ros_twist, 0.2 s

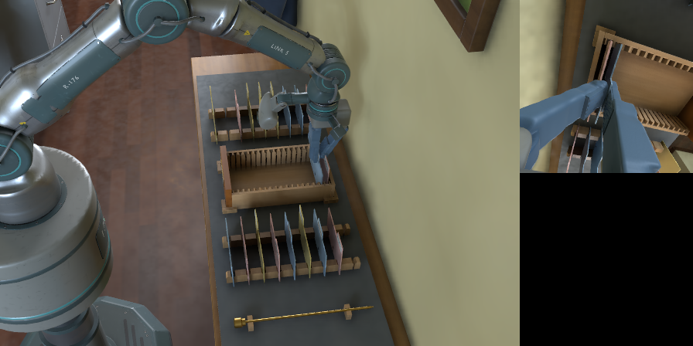R 684 -16 95, -1 0 -100, -99 13 1, 1. Base. Camera 305 -898 1041, 18 66 -73, 97 -26 1

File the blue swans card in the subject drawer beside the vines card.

twist: {linear: {x: 0.000, y: 0.001, z: -0.002}, angular: {x: 0.00, y: 0.00, z: 0.00}}
gripper: {position: 0.004}
cmd_vel: {linear: {x: 0.000, y: 0.000}, angular: {z: 0.00}}
